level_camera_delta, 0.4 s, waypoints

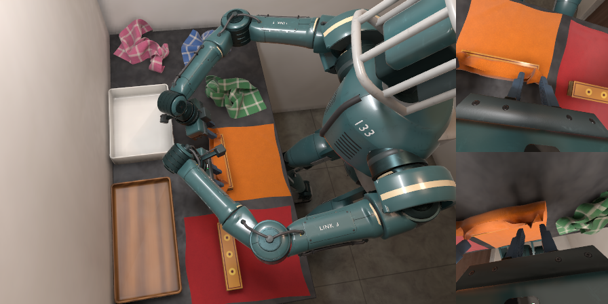R 7 986 527, 52 85 9, -17 0 99, 31. L 30 986 365, 51 86 8, 16 0 -99, 31. Camera 1063, 5 91 42, 100 -6 0

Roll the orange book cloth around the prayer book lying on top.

R498510500501500493500 L500510500501500493500
